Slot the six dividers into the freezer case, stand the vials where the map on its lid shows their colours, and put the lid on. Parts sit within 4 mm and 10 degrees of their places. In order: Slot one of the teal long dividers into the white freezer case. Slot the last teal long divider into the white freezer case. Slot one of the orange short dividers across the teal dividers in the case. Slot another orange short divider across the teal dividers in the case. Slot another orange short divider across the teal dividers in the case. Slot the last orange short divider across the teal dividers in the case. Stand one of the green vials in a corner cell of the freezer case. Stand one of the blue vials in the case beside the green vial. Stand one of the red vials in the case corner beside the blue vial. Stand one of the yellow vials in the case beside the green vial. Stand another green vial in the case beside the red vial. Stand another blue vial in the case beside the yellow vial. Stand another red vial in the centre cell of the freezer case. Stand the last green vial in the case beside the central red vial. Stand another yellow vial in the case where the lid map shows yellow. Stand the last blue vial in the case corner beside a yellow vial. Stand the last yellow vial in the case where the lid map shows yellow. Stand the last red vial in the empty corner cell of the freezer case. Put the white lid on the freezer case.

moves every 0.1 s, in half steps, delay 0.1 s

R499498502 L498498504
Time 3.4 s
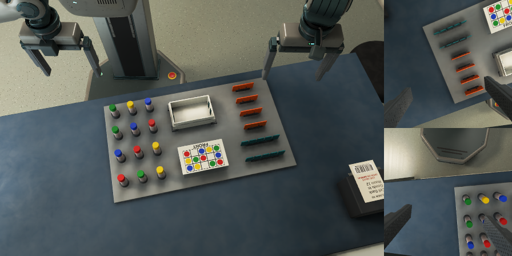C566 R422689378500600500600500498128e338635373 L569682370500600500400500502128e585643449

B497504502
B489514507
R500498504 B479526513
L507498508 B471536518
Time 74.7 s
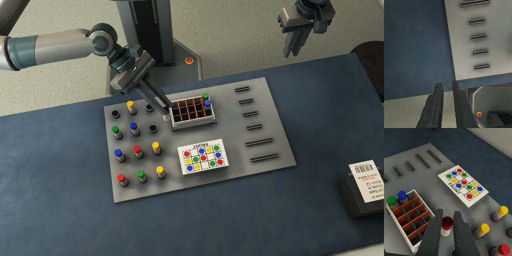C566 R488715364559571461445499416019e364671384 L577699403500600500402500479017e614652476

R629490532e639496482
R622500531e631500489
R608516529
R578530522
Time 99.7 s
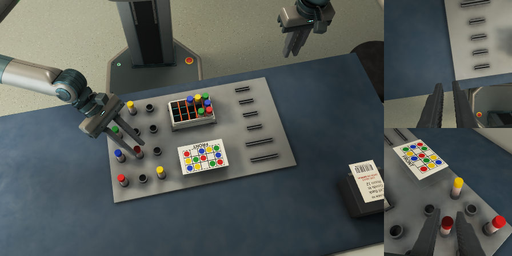C566 R463731338559571462446500416028e343676391 L576699403500600500402500479017e614652476

hold
hold
hold
R498492504
R498460504
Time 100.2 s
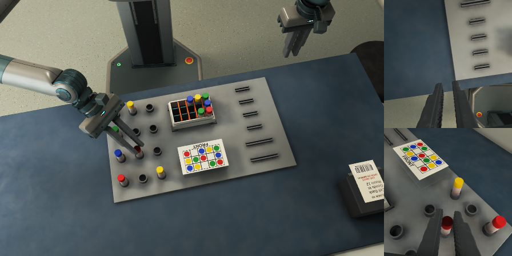C566 R463731338559571462446500416019e343676391 L576699403500600500402500479017e614652476

R505428509
R532418531e523452489
R563430559e545456479
R589454582
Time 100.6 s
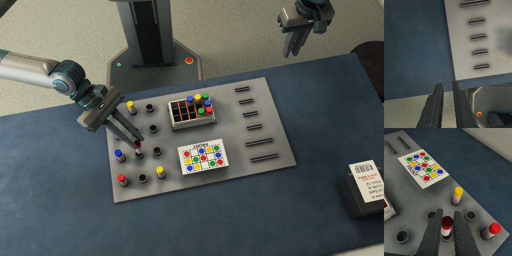C566 R466721340559571462446500416019e344671391 L576699403500600501402500479017e614652476

R602470593
R608480600
R611484601e605496466
R612484604e615492468 Le499504493
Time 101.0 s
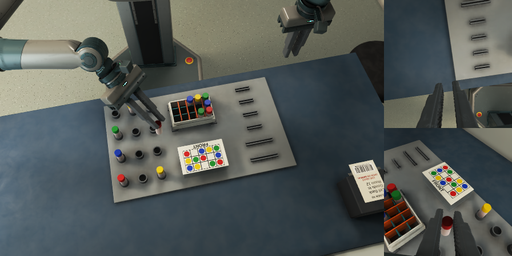C566 R482717355559571462446500416019e355668386 L577699402500600501402500479017e614652476

R611488601e617494472
R600498594e612502478
R584510580e603512484
R554518554e570514491
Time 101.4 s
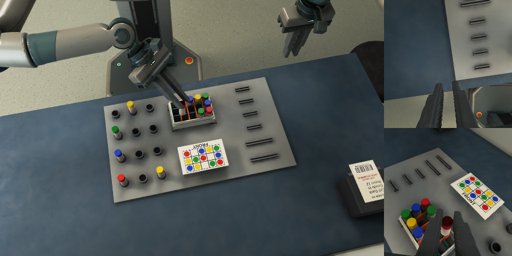C566 R499716370559571462446500416019e374666382 L577699402500600500402500479017e614652476

R528520529
R509516513
hold
hold
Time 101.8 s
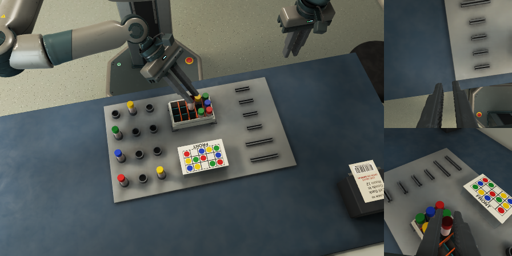C566 R505719375559571462446500416019e382669381 L576699402500600500402500479017e614653476

hold
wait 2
R497502501501500498500
R497508501502500496500
R497528501
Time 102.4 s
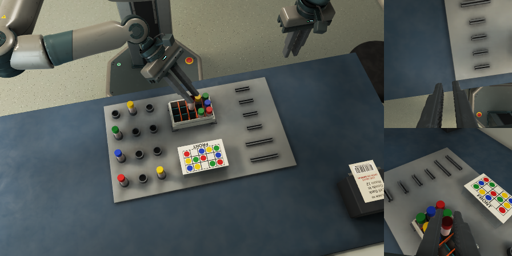C566 R505719375559571462446500416019e382669381 L576699403500600500402500479017e614653476

R497548501
R497556501
R497550501
R497532501
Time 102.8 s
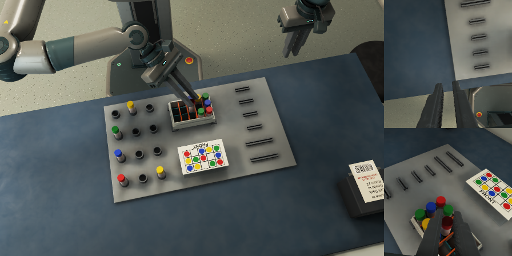C566 R505725375560570462446501416019e382675381 L576699403500600500402500479017e614653476

R496516503
hold
hold
hold
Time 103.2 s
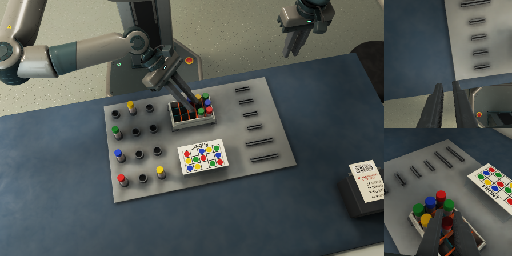C566 R505730375560570462446501416019e381679381 L576699403500600500402500479017e614653476

hold
R499498502500500500510
R499498502500500500509
hold
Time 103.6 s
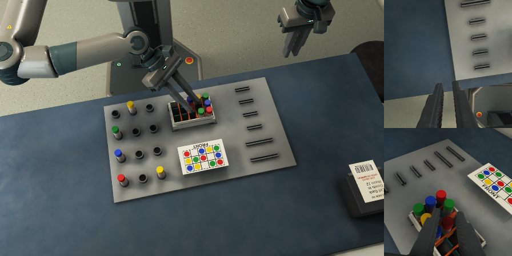C566 R505730375560571462446501416029e381679381 L576699403500600500402500479017e614653476

hold
R496478500e498480499
R494446499e496452498
R475420492
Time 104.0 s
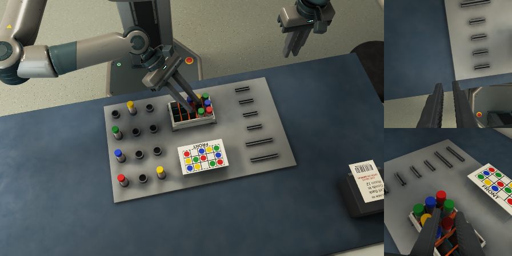C566 R505729375560571462446501416028e382679381 L576699402500600500402500479017e614653476

R445412485
R411430473
R386460466e380468525
R369490458499500502500
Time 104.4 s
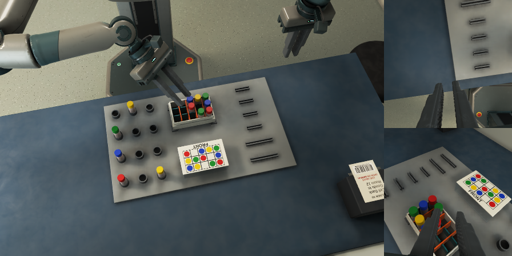C566 R496716372560571462446501416028e374669382 L577699403500600500402500479017e614653476

R363506457
R363512457e364508549
R361512456e364504557
R361514456e368506564
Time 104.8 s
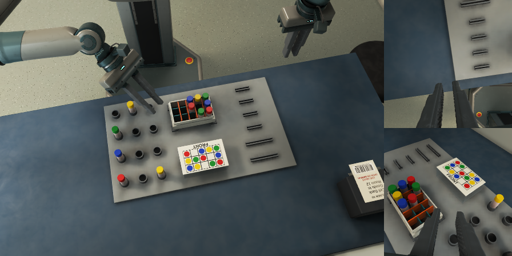C566 R475717365560571462446501416028e352668387 L576699402500600500402500479017e614653476

R361514456e379504569
R371524459497500501500e391510568 Le499496497
R387540464
R415544473
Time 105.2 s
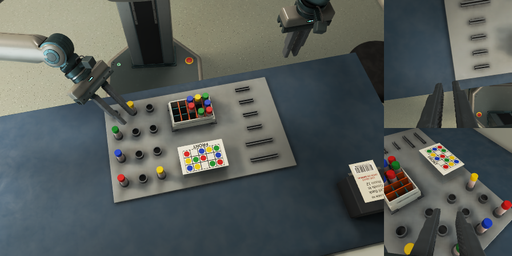C566 R453720357559571462446500416028e332669398 L576699403500600500402500479017e614653476

R450544485
R476538495
R491538500
R497532501
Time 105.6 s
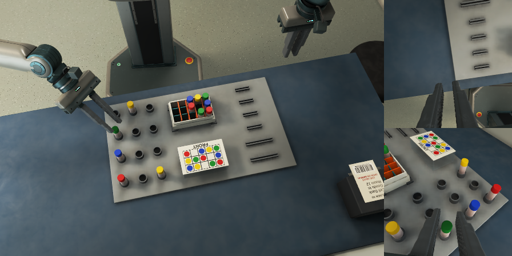C566 R445727354559571461446500416028e324673404 L576699403500600500402500479017e614652476

R499522502
R499510502
hold
hold
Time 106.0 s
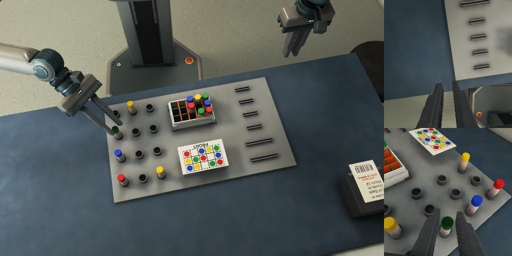C566 R445731354559571461446499416028e324676404 L576699402500600500402500479017e614652476

hold
R499498502500500500472
hold
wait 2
R499478502
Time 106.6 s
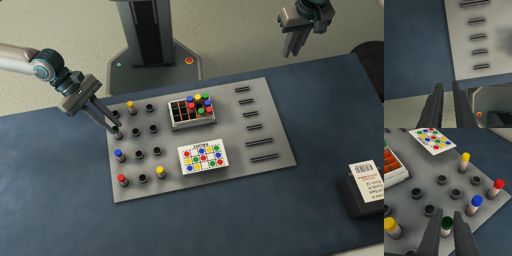C566 R445731354559571461446500416019e324676404 L576699403500600500402500479017e614652476

R501442503e502462496
R522420510e518448486
R560424524e543454465
R596448536e582472444
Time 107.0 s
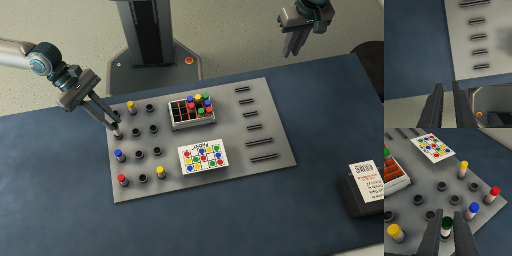C566 R447723355559571461446499416019e324671403 L576699403500600500402500479017e614652476

R623468545e603486432
R633484550e620498429
R639486552e635498431
R641488553e641500436
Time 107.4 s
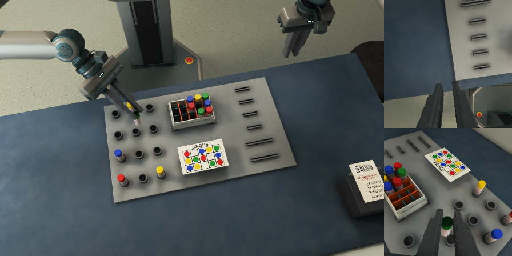C566 R466718362559571461446499416019e339668394 L577699402500600501402500479017e614653476

R641490553e648500444
R635492551e644504453
R626496546e639502464
R599504538
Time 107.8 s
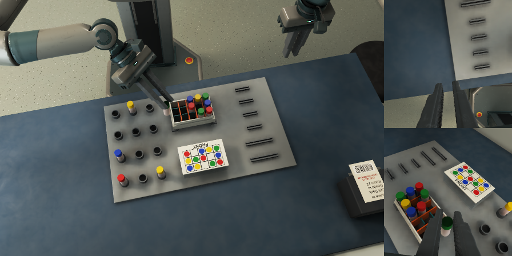C566 R488717370559571461446499416019e362667384 L577699402500600500402500479017e614653476

R561514526
R527514513
hold
hold
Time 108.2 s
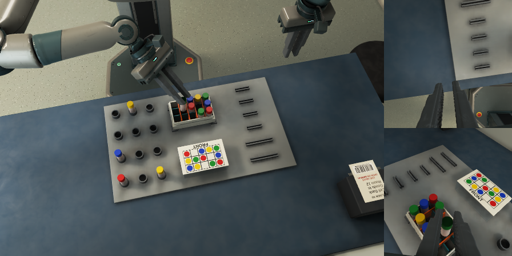C566 R498719373559571461445499416019e376669381 L577699402500600500402500479017e614653476

hold
hold
R499502502501500498500
R497510501502500496500
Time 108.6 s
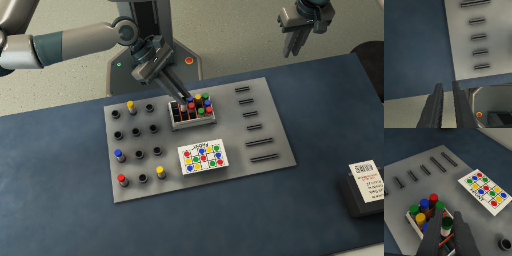C566 R499719374559571461446499416019e376669381 L576699403500600500402500479017e614653476

R497530501
R496548503
R496556503
R496550503e499538502
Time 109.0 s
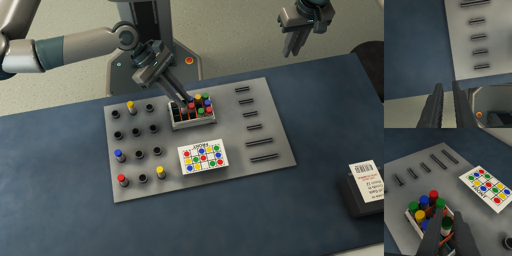C566 R499724374560570462446501416019e375673381 L576699403500600500402500479017e614653476

R497532501
R497516501
hold
hold
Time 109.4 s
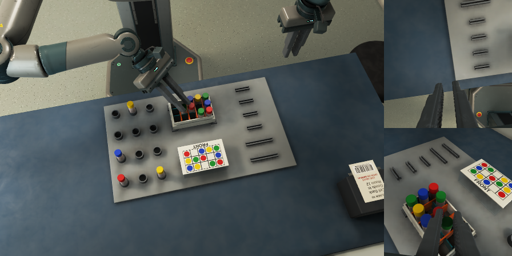C566 R498730374560570462446501416019e375678382 L576699403500600500402500479017e614652476

R499498502
hold
R499498502500500500510
R499498502500500500509
hold
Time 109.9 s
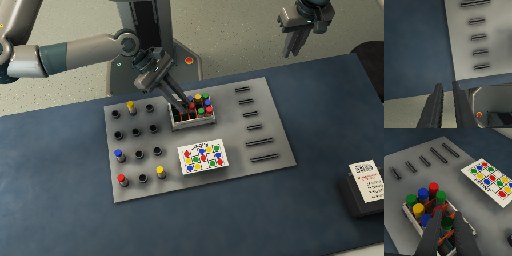C566 R499730373560570462446501416029e375678382 L576699403500600500402500479017e614652476

hold
R497478501
R495442496
R490416475e487436500 Le499498497
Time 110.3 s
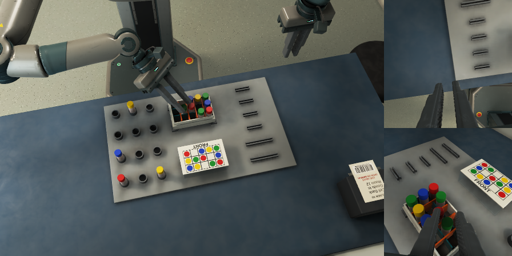C566 R499729373560570462446501416028e375678382 L576699402500600501402500479017e614652476

R478412443e473428505
R466436409e458444509
R457466380
R451492364500500500500
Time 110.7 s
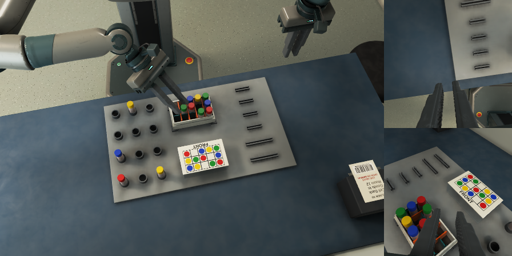C566 R496717364560571462446501416028e371668382 L576699403500600500402500479017e614653476

R450508359
R448514358497500501500e478508505
R450516359e488508503
R452524367e496516500
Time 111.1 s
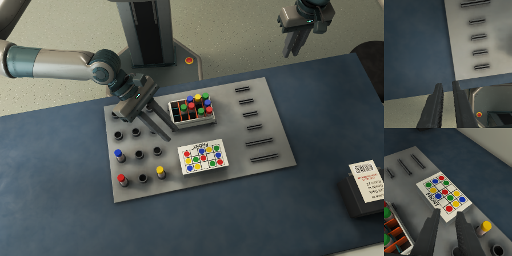C566 R488718341560571462446501416028e365668384 L576699402500600500402500479017e614653476

R456540382e504530497
R466546413
R479546450
R490536480
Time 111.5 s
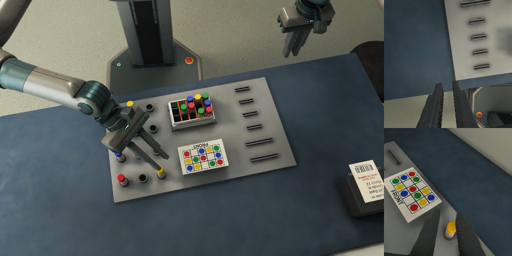C566 R482724323560571462446500416028e364671384 L576699402500600501402500479017e614652476

R495536496
R497530501
R497522501
hold
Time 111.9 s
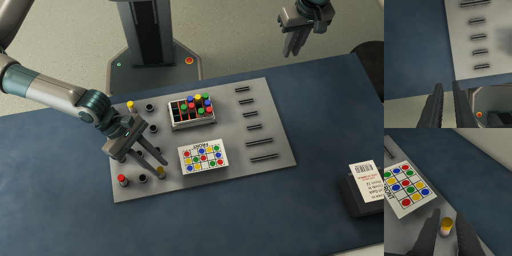C566 R482730321560571462446500416028e364675384 L576699403500600500402500479017e614652476

hold
hold
hold
R498498504500500500472
hold
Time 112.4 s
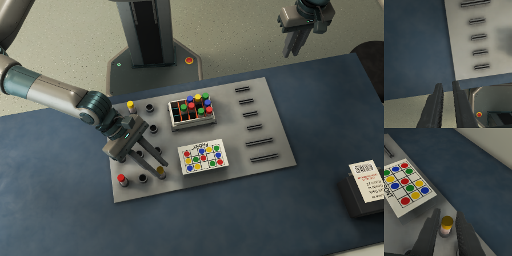C566 R482731321559571462446500416028e364676384 L576699403500600500402500479017e614652476

hold
hold
R499480502
R498448504
R505420518
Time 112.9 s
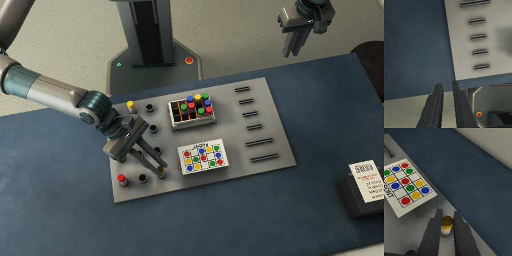C566 R482731322559571462446500416019e364676384 L576699402500600500402500479017e614652476

R515408547
R529422578e504446500
R539448605
R547472620
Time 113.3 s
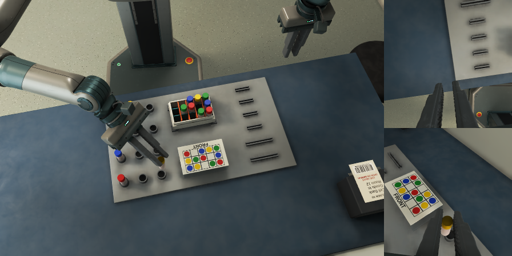C566 R484718327559571461446500416019e364669384 L576699403500600501402500479017e614652476

R548488627
R549492630
R550494632e542496491
R548500627e545502490
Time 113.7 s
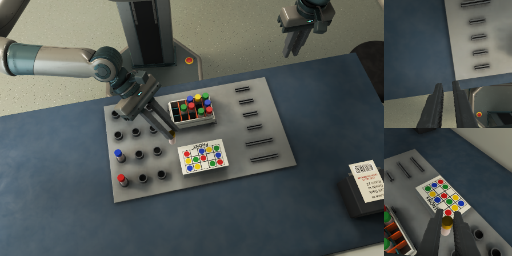C566 R491715346559571461446500416019e367666383 L576699403500600501402500479017e614652476

R544510614e549510490
R531520588e539516492
R519524553e527518495
R506520525
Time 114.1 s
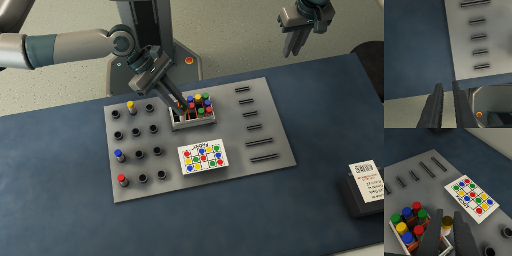C566 R499716364559571461446500416019e374666382 L577699403500600500402500479017e614652476

R500512509
hold
hold
hold
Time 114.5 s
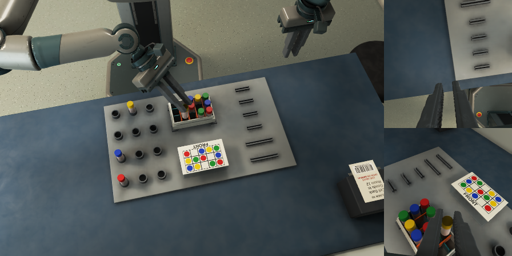C566 R500719367559571462446500416019e375668381 L576699402500600501402500479017e614653476

hold
R497502501
R497510501501500498500
R497530501
R497550501
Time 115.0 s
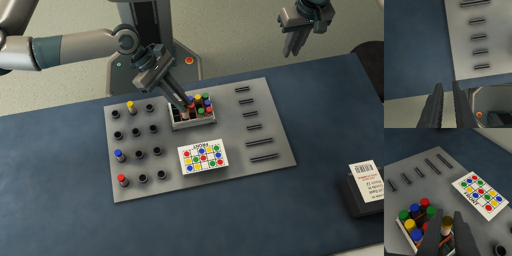C566 R500720367560571462446500416019e375669381 L576699403500600500402500479017e614653476

R497556501501500498500
R497550501
R498532504
R498516504
